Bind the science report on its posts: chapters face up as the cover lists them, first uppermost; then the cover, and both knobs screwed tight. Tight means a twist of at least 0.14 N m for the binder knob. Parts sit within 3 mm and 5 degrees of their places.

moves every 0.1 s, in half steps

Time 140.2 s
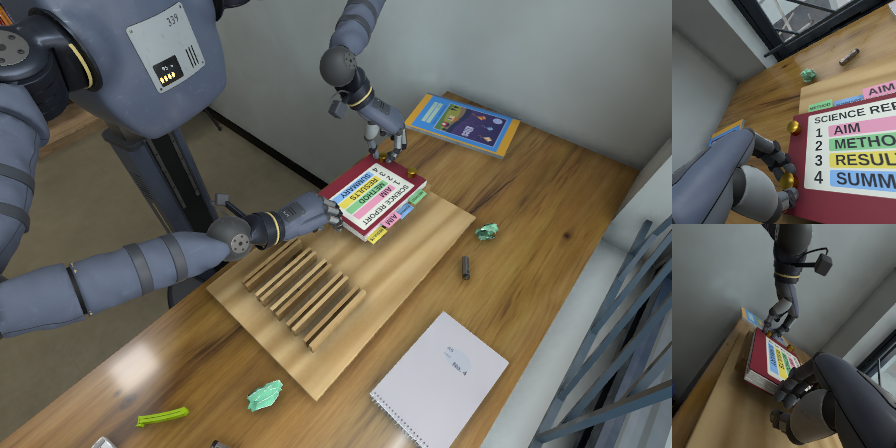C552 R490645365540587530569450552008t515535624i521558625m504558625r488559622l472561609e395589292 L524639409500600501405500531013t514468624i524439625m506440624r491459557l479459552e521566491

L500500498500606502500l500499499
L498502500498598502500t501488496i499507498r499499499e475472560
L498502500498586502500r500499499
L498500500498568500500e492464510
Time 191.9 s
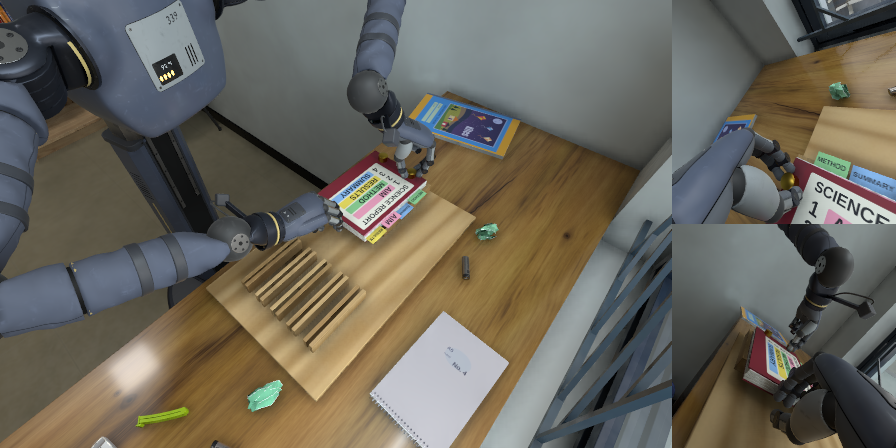C552 R490645365540587530569450552009t515535624i521558625m504559625r488559622l472561609e395589292 L539639395500600500401500484017t520469624i524437625m506438625r490458556l478458551e524562466

Lt499503500i500496500m500497500
Li500498500
Lt498502500m500498500r500501504l501502502
Lt497501500l501502505
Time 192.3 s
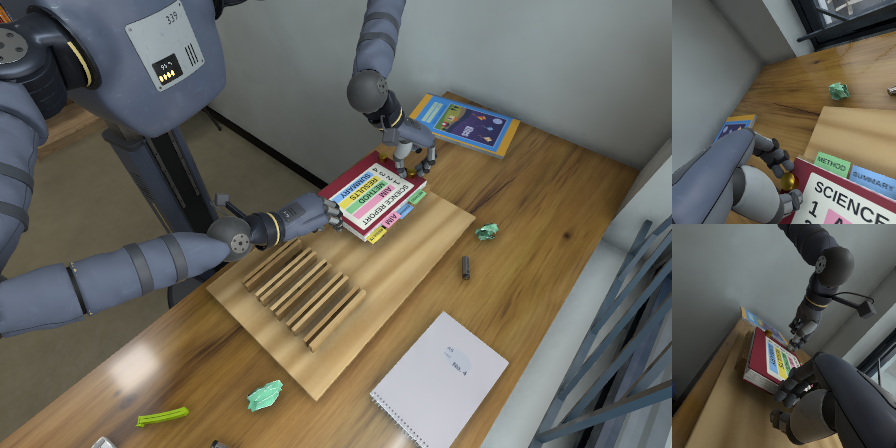C552 R490645365540587530569450552009t515535624i521558625m504559625r488559622l472561609e395589292 L539639395500600500401500484023t518473624i524434625m506435625r490459558l479460552e524562466

Lt497501500m500499500r500501507l500501504
Ll500501503
Lm500499500r500501505
Lt499500500r500500502l500500502
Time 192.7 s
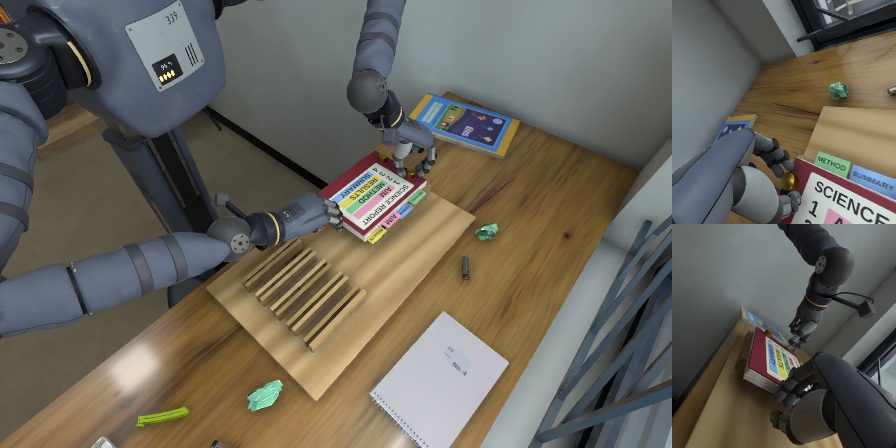C552 R490645365540587530569450552009t515535624i521558625m504559625r488559622l472561609e395589292 L538639395500600500401500484024t516473624i524434625m506434625r490460565l479461556e524562466

Lr500500502l500500502
hold
Ll500500502
L500502500
hold
L500500500l501500501
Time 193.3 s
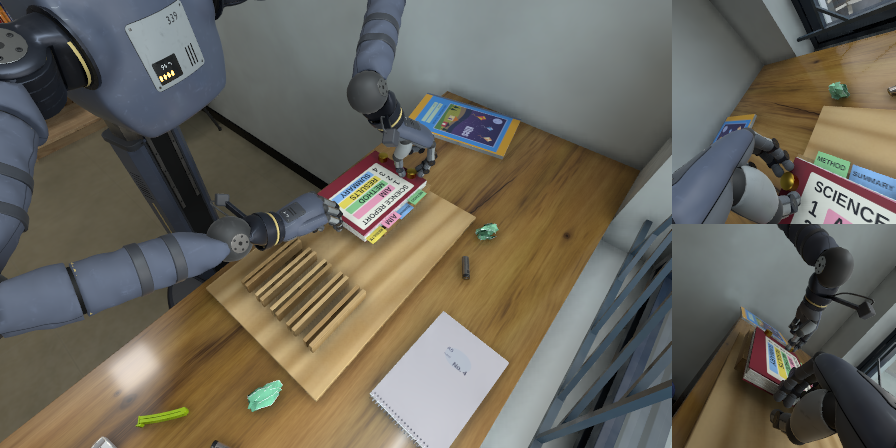C552 R490645365540587530569450552009t515535624i521558625m504559625r488559622l472561609e395589292 L539639395500600500401500484024t515473624i524434625m506433625r490460566l479461559e524562466

hold
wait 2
L502500500t500497500i500502500m500502500
Lt500495500i500505500m500504500
Lt500495500
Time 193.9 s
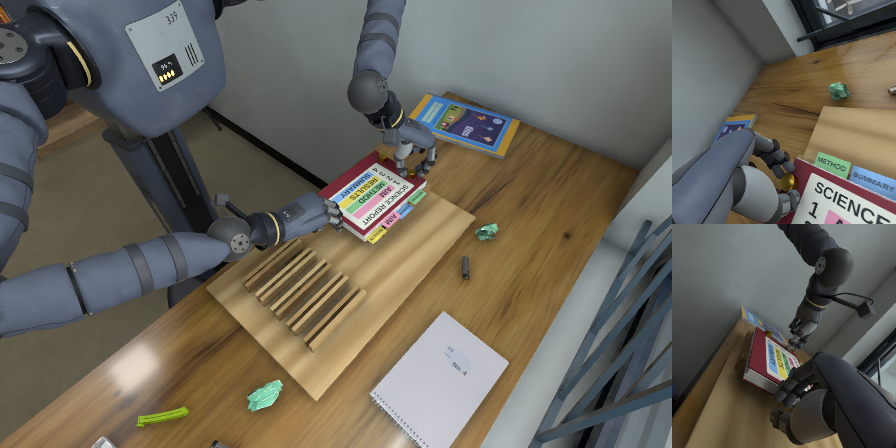C552 R490645365540587530569450552009t515535624i521558625m504559625r488559622l472561609e395589292 L539639395500600500401500484019t515471625i524437625m506436625r490460566l479461560e524562466

Lt499500500i500505500m500504500
Li500504500m500504500
Lt500501500i499500500m500504501
Lt501486496i499506498m500504498r500500499l500500499
Lt503470489i498513495m500510495r500500497l500500498
L500500500500504500500t504466486i498515494m500512493l500500497
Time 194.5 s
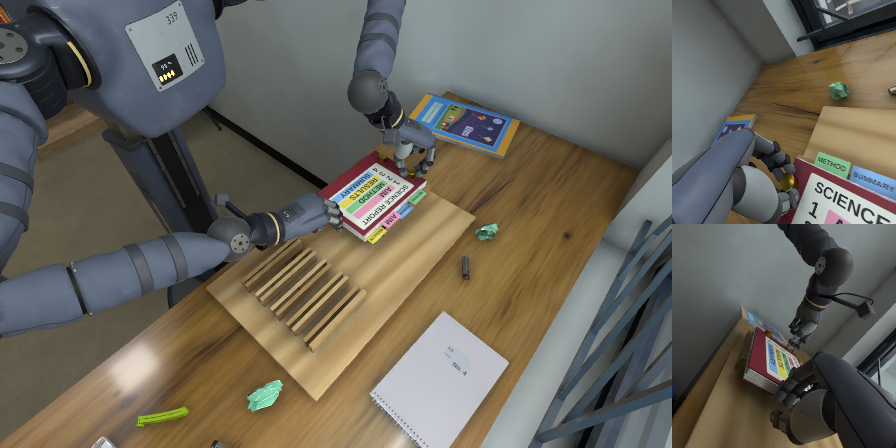C552 R490645365540587530569450552009t515535624i521558625m504559625r488559622l472561609e395589292 L539639395500600500401500484013t515468624i524440625m506440625r490460565l479461559e524562466

L502500500500524500500t503474490i498513495m500510495r500500497
L502500500500548500500t503477492i497512496m499509496r500500497l501499497e500484539
L502500498500562500500t503475490i497513495m499510495
L500500498500566500500t501473489i497514495r500500497l501499498
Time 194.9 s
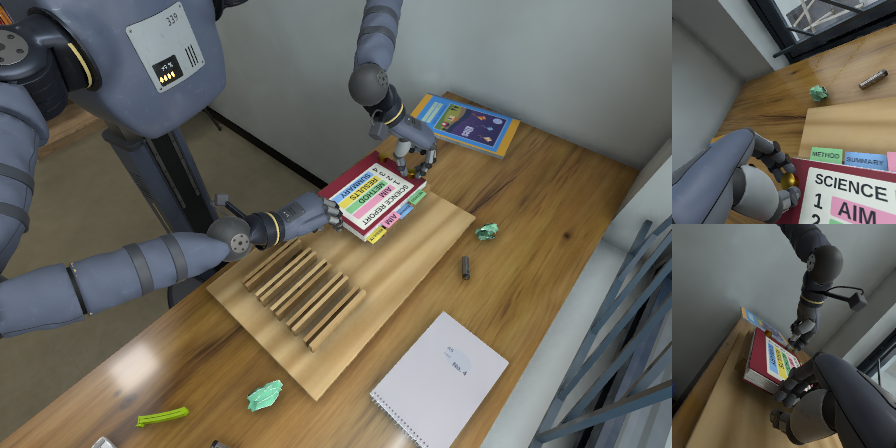C552 R490645365540587530569450552009t515535624i521558625m504559625r488559622l472561609e395589292 L539639395500600500401500513012t518468624i523439625m506442624r491460561l479460555e524560473

L500500498500566500500l500500498
L498498498500566500500t497474489m500507496r500500497l500500498e494488548
L498498498500546500500t494474490i498513495m500506497l500500498
Lt492476490m500505497r499499498l500499498
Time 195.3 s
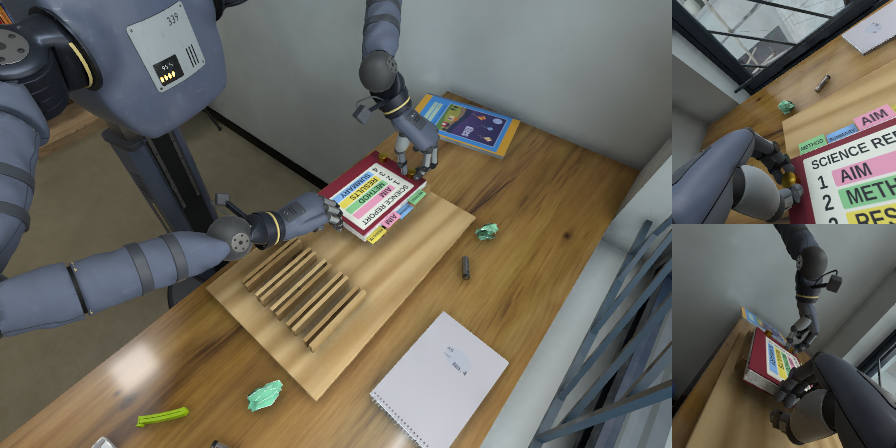C552 R490645365540587530569450552008t515535624i521558625m504558625r488559622l472561609e395589292 L539639396500600500415500553011t522467624i523439625m505444624r491460558l479460552e522559483

L497498497500504502500t491476491i499513496m500504498
Lt490478491m501503498
Lt492481493i499511496r500499499
L499498496500498500500t496492498i499505498m500502499
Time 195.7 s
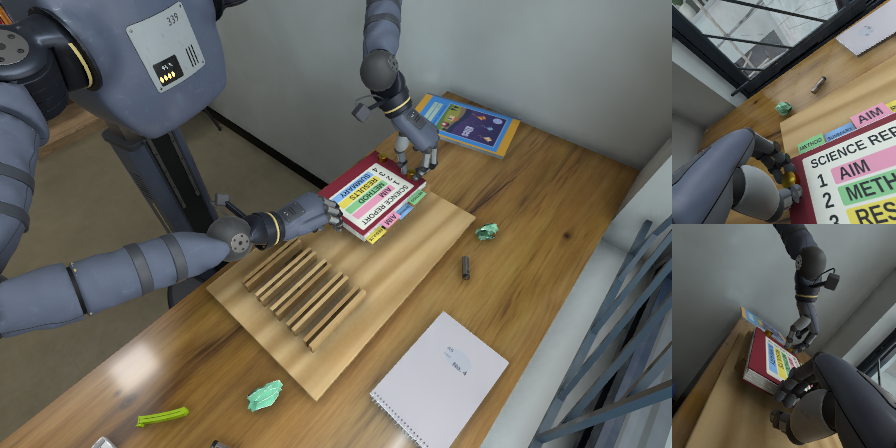C552 R490645365540587530569450552008t515535624i521558625m504558625r488559622l472561609e395589292 L539639396500600500416500554011t521467624i524439626m506443624r490459557l479459551e522559484

L499498496500494500500t501500500i499500500m499500500r500501500
Lt501502500i499498500m500499500r500501501
Lt501499500i499500500m500500499
R491498494 L498484500500498502500t500500499i500499500m500499500
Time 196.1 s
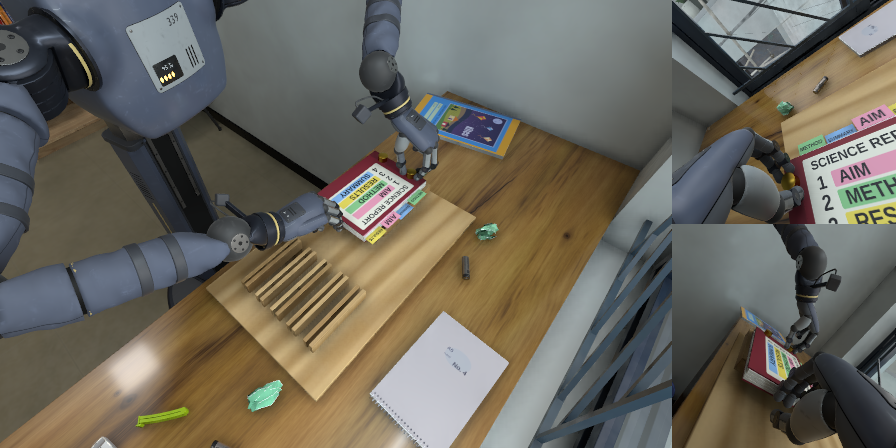C552 R490645365540587530569450552008t515535624i521558625m504558625r488559622l472561609e395589292 L539639395500600500415500552015t522470625i523437626m505442624r490459557l479459551e522559483

R483494486t500497500i500504500m500503500r500503500l500503500 L498464500t500504499i500495500m500495500l500500501
R477484485t500489500i500512500m500512500r500510500l500508500 L498452500t496505500i500494500m501492501r500500502l501502502
R474472490t500485500i500515500m500515500r500515500l499515500 L498450502t495504500i500496500r500499505l500502505e496472509
R467454501r500510500l500513500 L494446507t495502500r500500504l500501504e494466511
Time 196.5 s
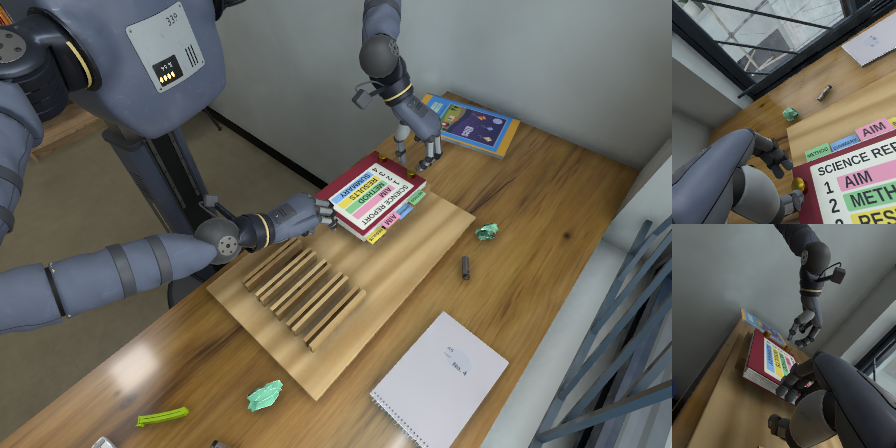C552 R486642362540587530569450552028t515525624i521569625m504569625r487569622l472569610e391585290 L538630395500600500415500552026t519474624i523432626m506434625r490459560l479461554e522554485

R459436507r500506500 L489442512t497500500i501500500
R455426511i500502500 L481436520m500499500r500500502l500500502
R455424511 L473426529t499500500r500500502
R461436510 L473432529r500500502l500500502
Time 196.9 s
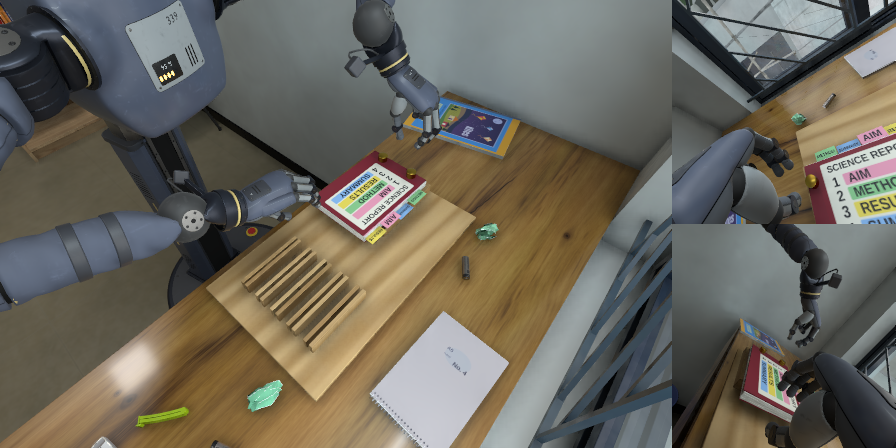C552 R477627363541587529570450552040t515519624i521574625m504574625r487574622l472577610e382575288 L535616399500600500414500552027t516474624i524432626m506432625r490459563l478461557e519548491

R469450510 L477448522r500500502
R483472504 L487470512r500500502l501500502
hold
hold
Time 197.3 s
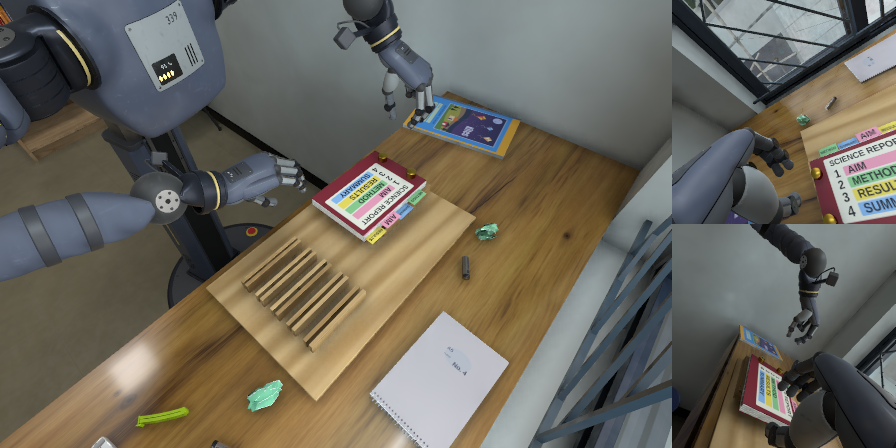C552 R472620364540587529569450552040t515519624i521574625m504574625r487575622l472577610e377570288 L531609402500600500414500552027t515474624i524432626m506432625r490459565l479461559e517545495

R502500500
hold
hold
hold
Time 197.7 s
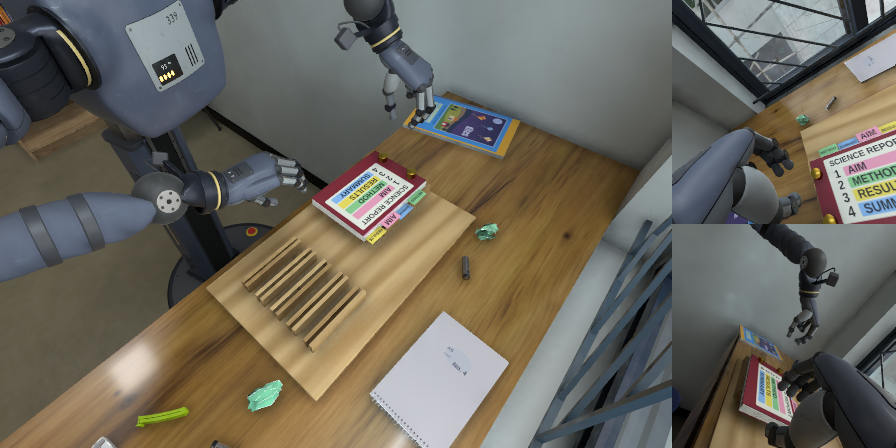C552 R472620365540587530569450552040t515519624i521574625m504574625r487575622l472577610e378570288 L531609402500600500414500552027t515474624i524432626m506432625r490459566l479461560e517545495

hold
hold
hold
hold
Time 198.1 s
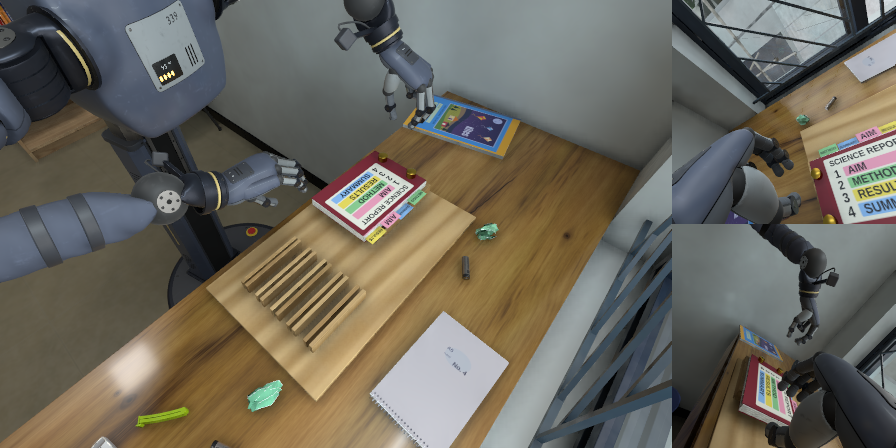C552 R472620365540587530569450552040t515519624i521574625m504574625r487575622l472577610e378570288 L532609402500600500414500552027t515474624i524432626m506432625r490459566l479461560e517545495

hold
hold
hold
hold
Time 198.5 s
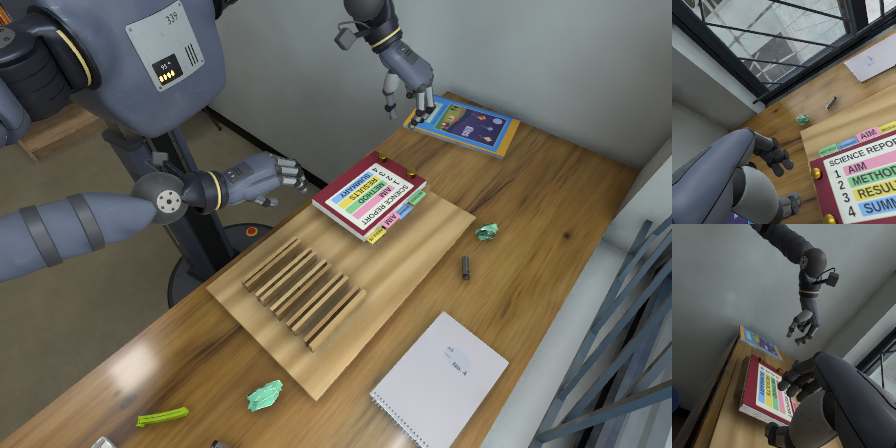C552 R472620365540587530569450552040t515519624i521574625m504574625r487575622l472577610e378570288 L531609402500600500414500552027t515474624i524432626m506432625r490459566l479461560e517545495

done
